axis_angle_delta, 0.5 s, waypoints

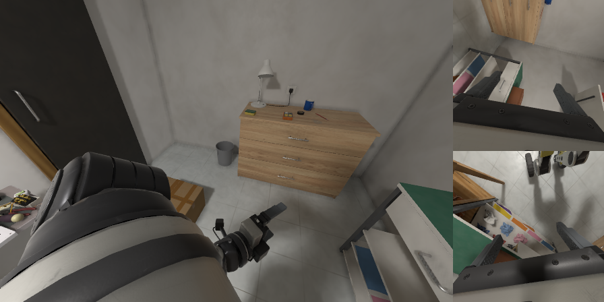R 299 -270 252, 0 0 -100, 0 100 0, 110. L 339 189 177, 98 0 -17, 17 0 98, 110. Base. Head 55 35. Camera 91 73 590, 47 67 -57, 82 -57 0

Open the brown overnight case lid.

right position: -0.1 -0.1 0.0
left position: 0.0 -0.1 0.0; rotation: -0.10 -0.03 -0.99 0.5
base: 12.0 -1.9 -17.6
head: -0.1 0.0
